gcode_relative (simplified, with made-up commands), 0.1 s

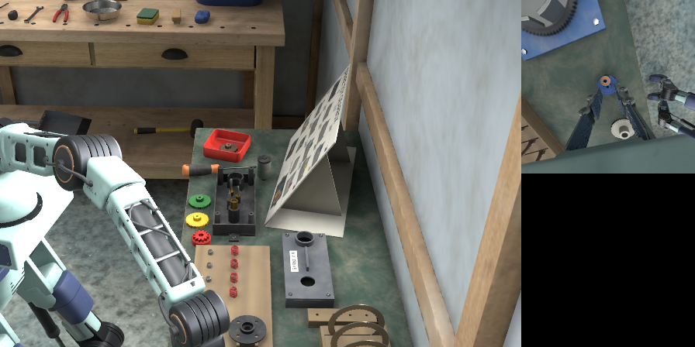R 583 -392 56, 0 0 -100, -99 -16 0, 30. Base. Camera 799 -1054 1051, -16 81 -56, 98 22 3

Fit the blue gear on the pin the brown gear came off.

G91 G1 X0.0 Y-0.2 Z-6.9
